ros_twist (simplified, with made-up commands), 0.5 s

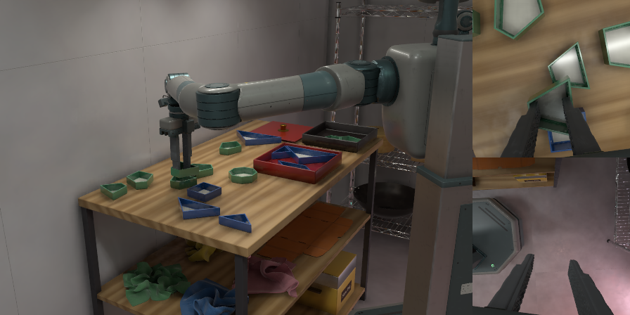R 421 -318 228, 0 0 -100, 55 -84 0, 52. L 283 709 82, -1 1 -100, 62 -79 -1, 35. Base. Camera -1235 878 637, 92 -21 -33, -22 -97 -1

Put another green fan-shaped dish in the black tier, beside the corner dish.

right_twist: {linear: {x: 0.000, y: 0.000, z: 0.000}, angular: {x: 0.00, y: 0.00, z: 0.00}}
right_gripper: {position: 0.052}
left_twist: {linear: {x: 0.096, y: -0.221, z: 0.005}, angular: {x: 0.00, y: 0.00, z: -0.45}}
left_gripper: {position: 0.042}
cmd_vel: {linear: {x: 0.000, y: 0.000}, angular: {z: 0.000}}
